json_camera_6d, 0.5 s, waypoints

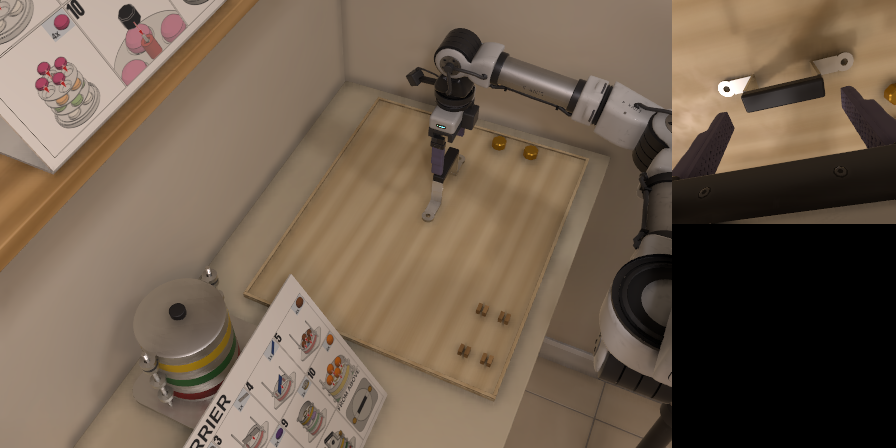R 215 -144 1356, 5 62 78, 45 -71 54, 102. Base. Camera 1954, -5 -63 -78
{"arm": {"position": [0.215, -0.144, 1.356], "rotation": [-0.889, -0.327, 0.320, 0.455, -0.710, 0.538], "gripper": 0.102}, "base": [0.000, 0.000, 0.000]}

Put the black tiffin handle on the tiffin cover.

{"arm": {"position": [0.215, -0.113, 1.394], "rotation": [-0.889, -0.323, 0.324, 0.455, -0.705, 0.545], "gripper": 0.102}, "base": [0.000, 0.000, 0.000]}
